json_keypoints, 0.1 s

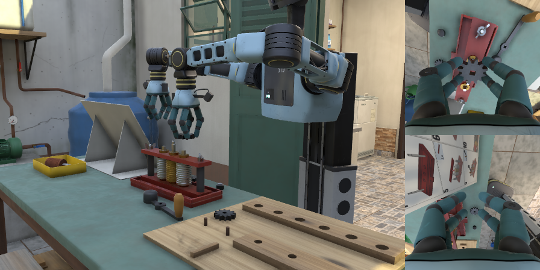R 495 -234 219, 0 0 -100, -92 -39 0, 20, tips 19 -18 131, 19 18 131, -19 18 131, -19 -18 131. L 486 89 196, -1 1 -100, 79 61 0, 32, tips 19 24 130, 19 -24 130, -19 -24 131, -19 25 130. Base. Camera 829 1156 363, -34 -93 -15, -94 35 0
{"right": {"points": [494.7, -234.1, 339.4, 513.5, -225.9, 219.5, 476.4, -241.4, 219.3], "thumb": [18.9, -18.4, 131.0], "index": [18.6, 18.1, 130.6], "middle": [-18.6, 18.3, 130.8], "ring": [-18.6, -17.6, 131.4]}, "left": {"points": [487.3, 88.1, 315.7, 507.0, 105.1, 195.7, 465.5, 73.2, 195.8], "thumb": [19.5, 24.0, 129.9], "index": [18.6, -24.4, 130.3], "middle": [-18.6, -24.5, 130.5], "ring": [-18.6, 25.0, 130.4]}, "base": [0.0, 0.0, 0.000]}

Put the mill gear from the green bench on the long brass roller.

{"right": {"points": [494.5, -234.3, 339.5, 513.5, -225.8, 219.6, 475.8, -241.6, 219.4], "thumb": [18.9, -18.6, 130.8], "index": [18.6, 17.8, 130.4], "middle": [-18.6, 18.6, 130.5], "ring": [-18.6, -17.5, 131.5]}, "left": {"points": [505.6, 47.1, 312.7, 519.9, 59.6, 192.8, 491.0, 36.1, 192.7], "thumb": [18.8, 12.1, 126.3], "index": [18.6, -4.0, 123.4], "middle": [-18.6, -4.5, 123.6], "ring": [-18.6, 5.0, 124.0]}, "base": [0.0, -0.1, 0.000]}
